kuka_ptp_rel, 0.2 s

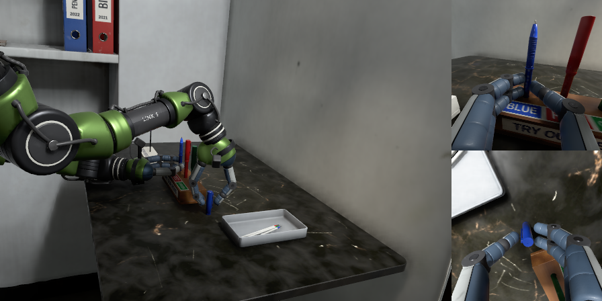R joints -33 27 74 -27 -77 -136, 595 53 799, -7 -3 -100, -98 21 6, 21, tips 0 -20 145, 12 19 147, -12 18 146. L joints 10 -17 92 111 -38 -26, 556 251 814, 97 26 0, 26 -97 -1, 4, tips 0 11 145, 12 -9 146, -12 -10 146. Torso joints 570. Base. Camera 347 -709 1161, 33 90 -29, 94 -31 9

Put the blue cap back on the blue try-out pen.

R: PTP_REL {A1 0.01, A2 -0.01, A3 -1.83, A4 -0.23, A5 1.63, A6 0.86}
R: GRIP(21.1)
L: GRIP(0.0)
